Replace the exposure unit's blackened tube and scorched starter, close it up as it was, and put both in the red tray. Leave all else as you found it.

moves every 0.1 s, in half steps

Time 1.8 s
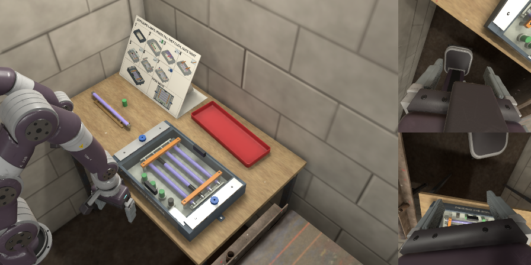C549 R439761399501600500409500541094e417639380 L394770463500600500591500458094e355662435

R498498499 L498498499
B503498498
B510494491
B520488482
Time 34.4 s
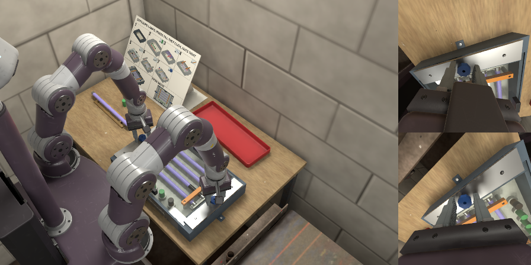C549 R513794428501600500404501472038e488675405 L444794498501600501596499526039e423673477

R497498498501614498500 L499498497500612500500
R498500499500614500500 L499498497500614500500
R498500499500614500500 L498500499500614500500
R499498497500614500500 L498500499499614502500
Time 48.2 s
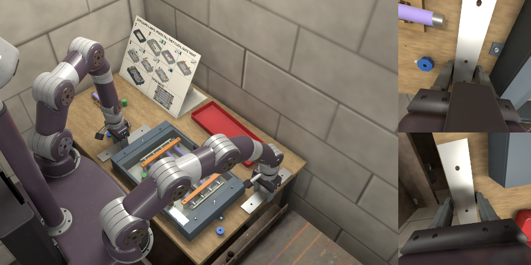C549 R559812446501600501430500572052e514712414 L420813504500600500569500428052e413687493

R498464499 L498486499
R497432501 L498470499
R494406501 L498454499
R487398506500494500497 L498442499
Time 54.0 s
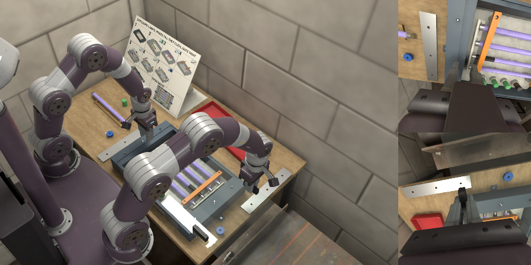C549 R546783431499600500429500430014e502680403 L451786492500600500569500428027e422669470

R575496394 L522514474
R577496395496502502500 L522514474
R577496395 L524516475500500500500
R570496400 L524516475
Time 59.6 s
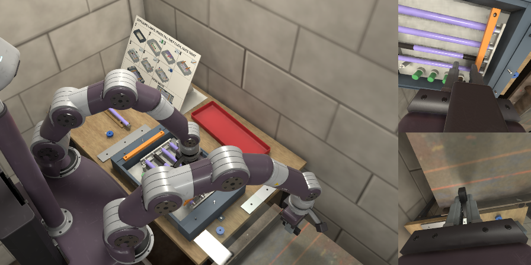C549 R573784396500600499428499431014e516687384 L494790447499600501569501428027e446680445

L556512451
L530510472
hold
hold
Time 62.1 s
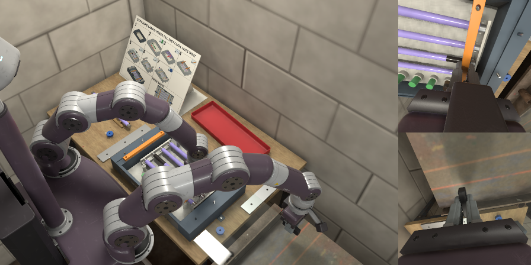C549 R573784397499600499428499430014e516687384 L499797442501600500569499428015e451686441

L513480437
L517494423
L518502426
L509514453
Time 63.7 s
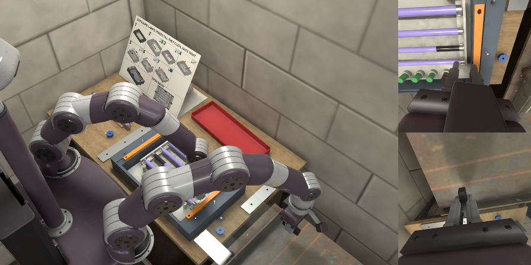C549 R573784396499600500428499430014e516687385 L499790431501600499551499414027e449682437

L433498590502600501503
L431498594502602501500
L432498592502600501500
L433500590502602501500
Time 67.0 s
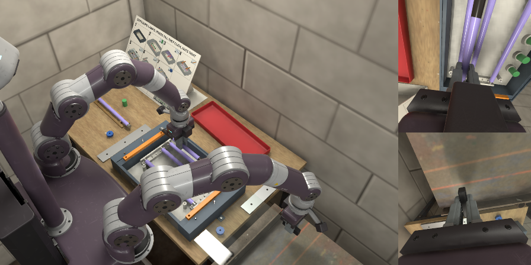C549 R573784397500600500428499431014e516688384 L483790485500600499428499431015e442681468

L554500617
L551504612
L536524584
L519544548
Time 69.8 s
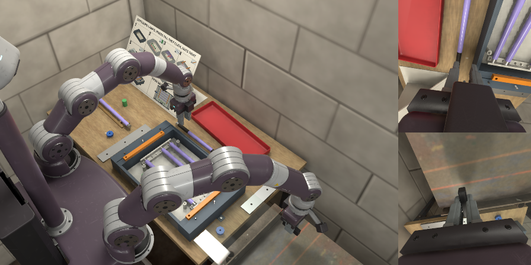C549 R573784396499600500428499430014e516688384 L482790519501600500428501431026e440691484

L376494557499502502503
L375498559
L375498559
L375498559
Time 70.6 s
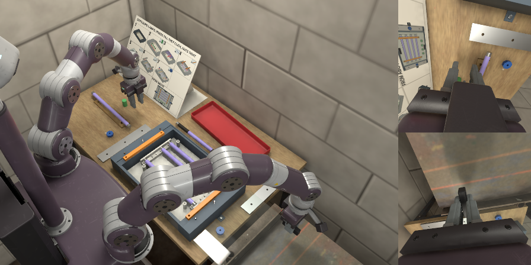C549 R573784397499600500428499430014e516688384 L435790542501600499427501432029e413684498

L375498559
L374498561
L375500559501502503503
L380502558
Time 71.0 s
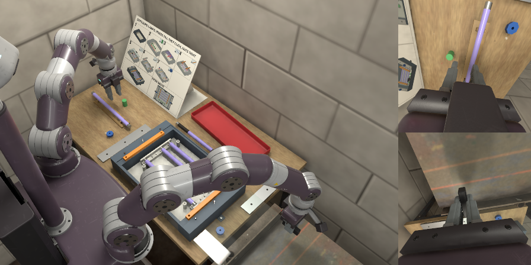C549 R573783397499600500428499430014e516688384 L407790557501600499426500433032e398686505

L389508552
L418530537
L450548522
L477540509
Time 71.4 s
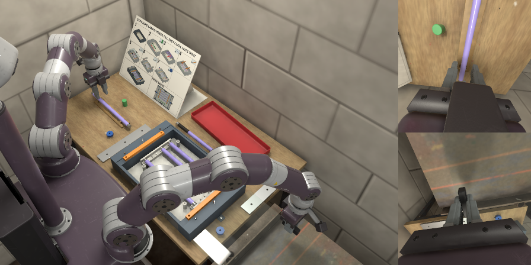C549 R572783397499600500428499431014e516688384 L393797563501600499426500433032e389694510

hold
hold
hold
hold
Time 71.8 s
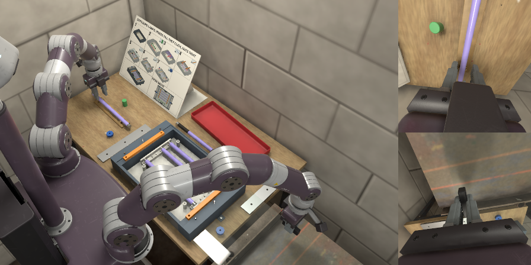C549 R573783397499600500428499431014e516688384 L392798564500600500426500433032e389696511

L500528500
L500554500
L500554500
L497536501503500499500
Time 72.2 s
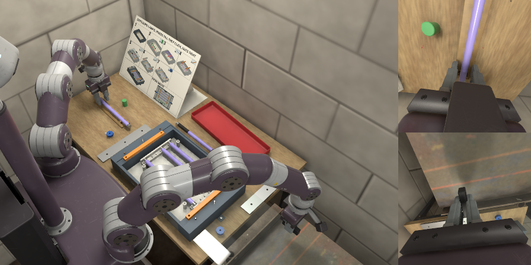C549 R573783397499600500428499430014e516688384 L392806564500600499426499433032e389702513

L498518499
L498508496503500499478
hold
L498498499500500500500
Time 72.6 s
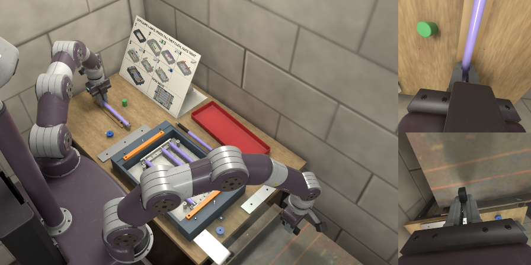C549 R572783397499600500428499431014e516688384 L392809564500600501426501433015e389703513

hold
L498496499
L499488497500500500494
L499472497500500500504
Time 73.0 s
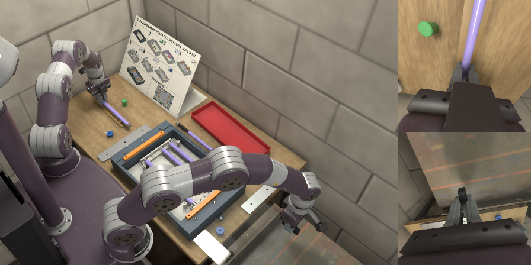C549 R573783397499600500428499431014e516688384 L392807564500600501426500433015e389703513

L498440499
L502414494
L520418473
L542442447
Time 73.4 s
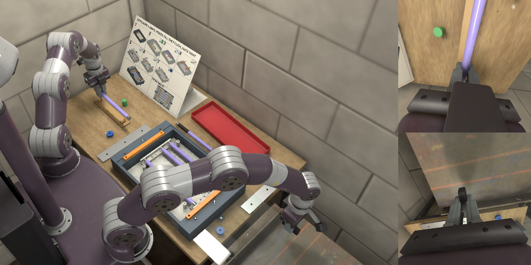C549 R572783397499600500428499431014e516688384 L395793560500600501426501433015e390691508

L562468424
L575488408
L580498400
L583498399
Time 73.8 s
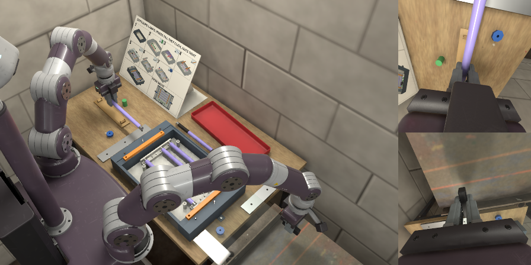C549 R573783397499600500428499431014e516688384 L409790545500600501426501433015e399681499

L582498398
L582500398
L580500400498498499500
L582498401
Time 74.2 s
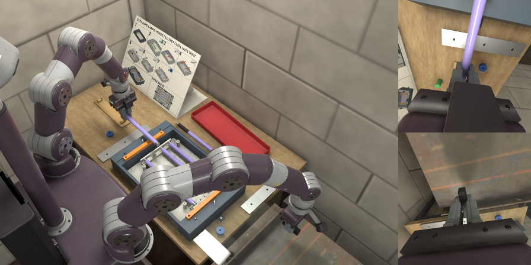C549 R573783397499600500428499431014e516688384 L428790521499600502427500432015e409675489

L582498401
L580500400
L580500400
L580498400
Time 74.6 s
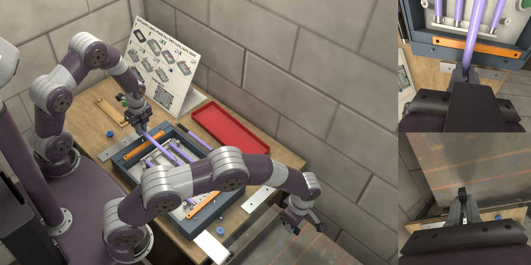C549 R573784397499600500428499431014e516688384 L445790501499600502427500432015e420672477

L582498401
L580500400
L579502401497498498500
L575504408
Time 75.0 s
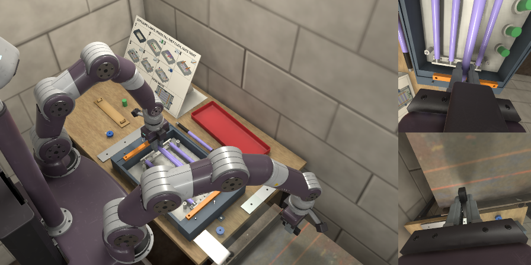C549 R573784396499600500428499431014e516688384 L462791481499600501428500431015e430673465

L554518433
L531536460
L513550484
L501552496
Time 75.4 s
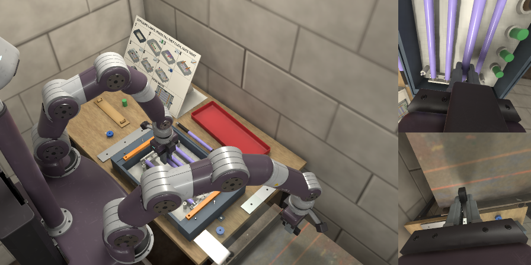C549 R573784396499600500428499431014e516688384 L468797473499600500428500431015e438678461

Re503508502 L496534499e525524509
L498512499
L498500499
hold
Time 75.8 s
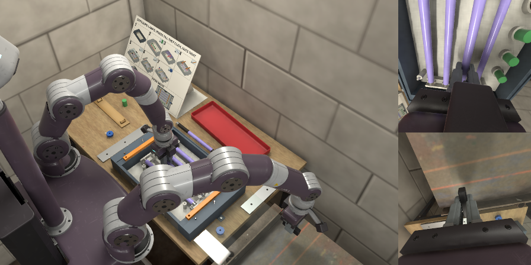C549 R573784396499600500428499431014e516688384 L468802473500600500428500431015e441681462

hold
L496504502
L496508502499500497500
L496510499
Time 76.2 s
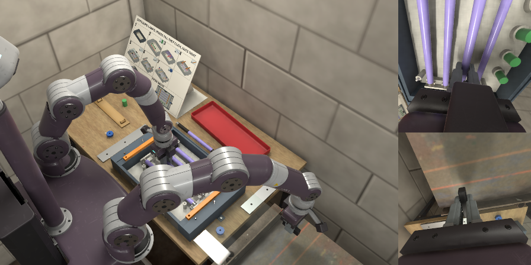C549 R573784397499600500428499431014e516688384 L468803473501600500428501431015e441682463

L496510499
L496510499
L497510501
L497510501
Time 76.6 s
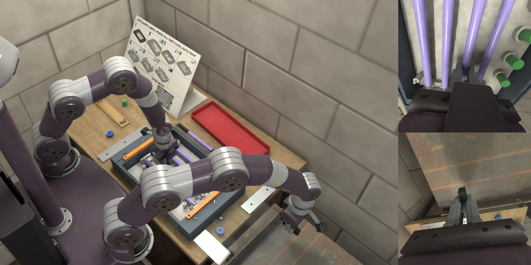C549 R573784396499600500428499431014e516688384 L468805473501600500428501431015e442683463

L497510501
L497510501
L497510501
L496510499
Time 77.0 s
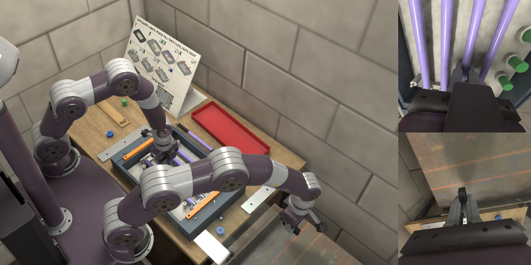C549 R573784396499600500428499431014e516688384 L468808473501600500428501431015e443686464

L497510498
L497514498
L496518499
hold
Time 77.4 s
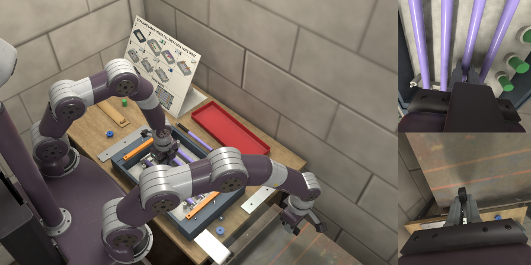C549 R572783396499600500428499431014e516688384 L468808473501600500428501431015e444686464

L496520499
R499496502 L497500501500500500500
hold
hold
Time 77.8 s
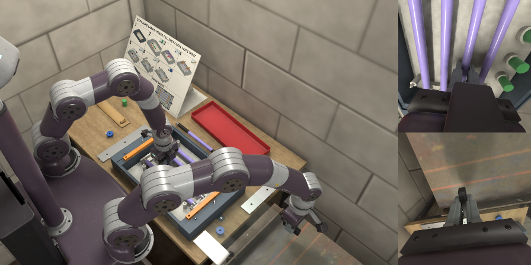C549 R573784397499600500428499430014e516689384 L468808473501600500428501431015e443686464

hold
R494492498
hold
L497498501500500500516
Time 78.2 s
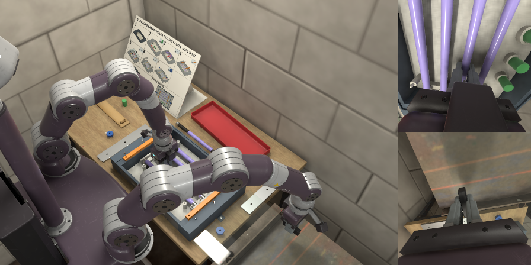C549 R573784396499600500428499431014e516688384 L468808473501600500428501431016e443686464

hold
hold
L497500498
L497486498
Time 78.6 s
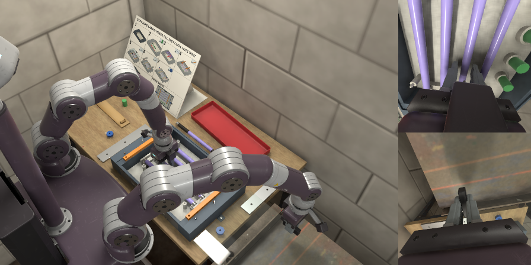C549 R573784397499600500428499431014e516688384 L468808473501600500428501431031e443686464

L497454498
L498428492500492500500
L500428474500472500500
L504446450500448500503
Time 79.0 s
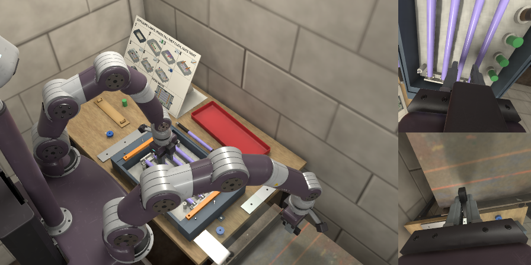C549 R573784397499600500428499430014e516688384 L469797471501600501434501425031e438677460

L510470427499422502500
L511488414499404502500
L511496407497396501500
L509500403498394499503
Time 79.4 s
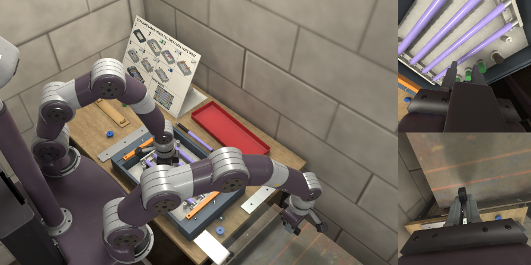C549 R573784396499600500428499431014e516688384 L472793452500600501500501400037e438674449

L509500403498396499500
L508502407498400499500
L509504417498412499500
L507506438498434499500
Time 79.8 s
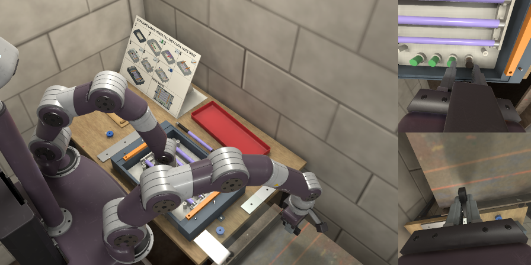C549 R573784396499600500428499431014e516688384 L474794434500600502562501422037e440675437

L502504468497466501500
hold
hold
hold
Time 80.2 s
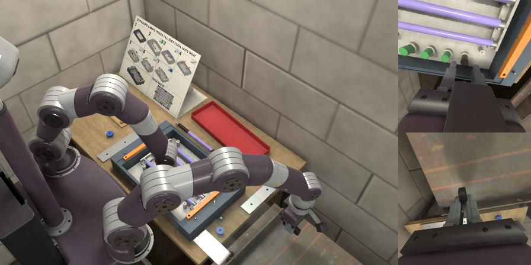C549 R573784397499600500428499431014e516688384 L474794432499600501569501428037e441676435

L496528499499500497500
L496556499498500496500
L496556499
L497538501
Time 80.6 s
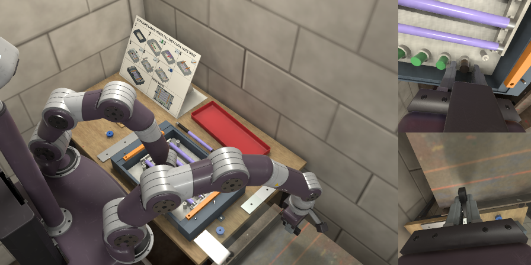C549 R573784396499600500428499431014e516688384 L474803432500600500569500428037e445682435

L497518501
L496506499498500499475
hold
L497500501
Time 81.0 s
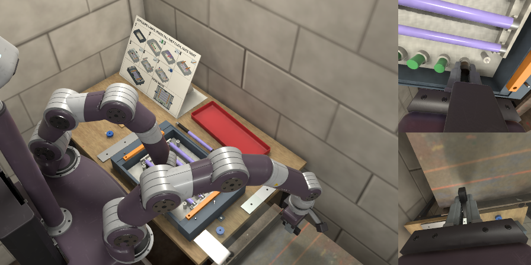C549 R573784397499600500428499431014e516688384 L474805432501600499569499428020e446683435

hold
L497498501
L497490501
L497478501
L497458501
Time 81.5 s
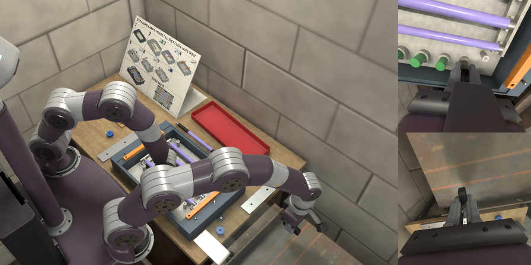C549 R573784397499600500428499430014e516688384 L474802432501600499569498428020e445682435

L496442502
L494424513
L489418531502504501500
L483442570502510501500
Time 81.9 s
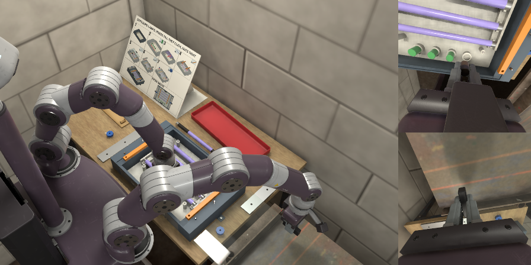C549 R573784396499600500428499430014e516688384 L473787436502600499567498426020e437671438

L475476603502514501500
L472496623502516501500
L470500626502518501500
L469500628502518501500
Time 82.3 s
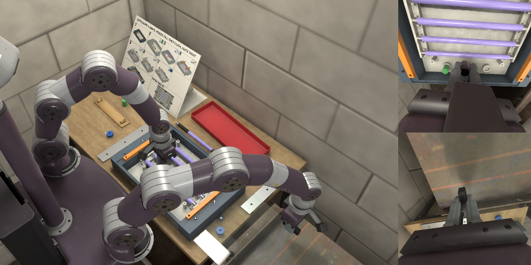C549 R573784397499600500428499430014e516688384 L468786461501600498558498419020e433669451

L469498628502518501500
L469498628504518501500
L470500626504518501500
L469500628502518501500
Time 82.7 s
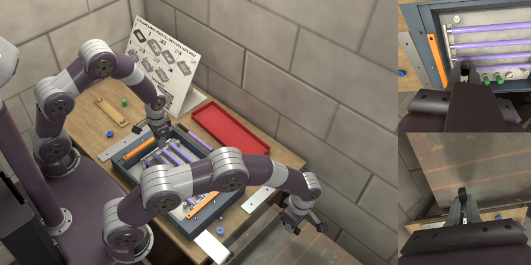C549 R573784397499600500428499430014e516688384 L463786487501600498547498412020e429670466

L470500629502518501500
L470500629503518499500
L469500628504518501500
L469498628504518501500
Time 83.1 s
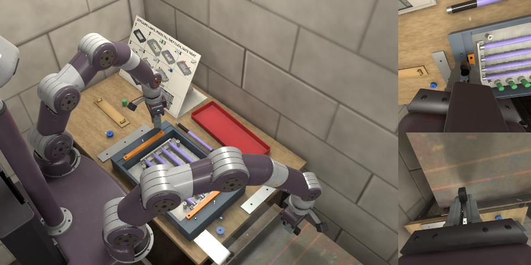C549 R573784397499600500428499430014e516688384 L457786513501600498536498407020e425675480

L470500626502518501500
L472506616502518501500
L476518599503516499500
L481538564
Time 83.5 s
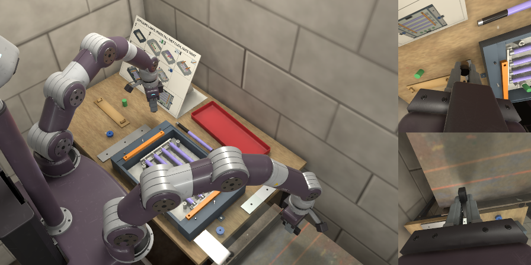C549 R573784397499600500428499430014e516688384 L453788535501600498525498403020e423683492

L490554529
L494540508
hold
hold
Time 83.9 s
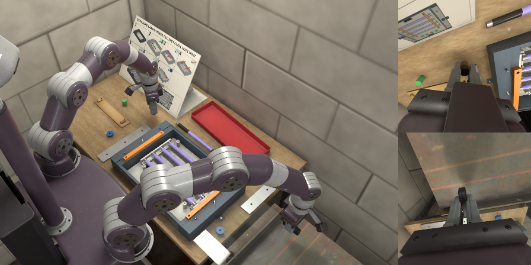C549 R573784397499600500428499431014e516688384 L452795537501600499524499403020e423689496

L497500498
L498506499
L498536499500502500500
L500564500
